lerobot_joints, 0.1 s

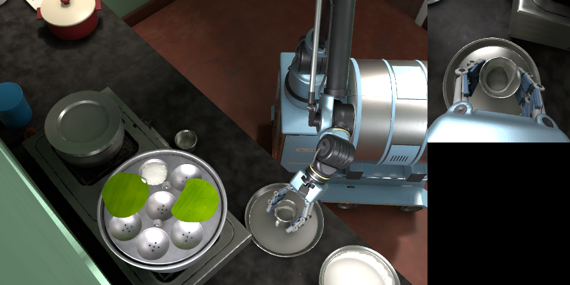R joints -89 10 131 -31 63 -127, 386 627 42, 46 44 -77, 68 -73 0, 75. Camera 533 1147 1317, 5 -51 -86, -100 -6 -2
{"j1.pos": -88.8, "j2.pos": 9.6, "j3.pos": 131.2, "j4.pos": -31.4, "j5.pos": 63.3, "j6.pos": -126.9, "grip.pos": 63}

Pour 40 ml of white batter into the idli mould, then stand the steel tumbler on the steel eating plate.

{"j1.pos": -88.9, "j2.pos": 9.8, "j3.pos": 131.0, "j4.pos": -31.3, "j5.pos": 63.7, "j6.pos": -127.1, "grip.pos": 79}
